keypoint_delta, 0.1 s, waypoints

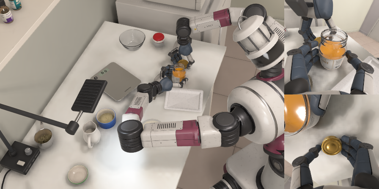R 116 1360 1304, 0 100 0, -71 0 70, 56, tips 0 -38 145, 23 35 147, 0 36 147, -23 35 147. L 82 1337 1198, 68 28 68, 71 0 -70, 73, tips 0 47 145, 23 -43 147, 0 -43 147, -23 -43 147. Camera 1379, -5 77 63, 100 7 0

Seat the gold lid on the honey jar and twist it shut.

R500500500497500503503500497t500499499i500496500m500499500r500496500 L500500500503500497497500503t500503500i500504500m500504500r500504500
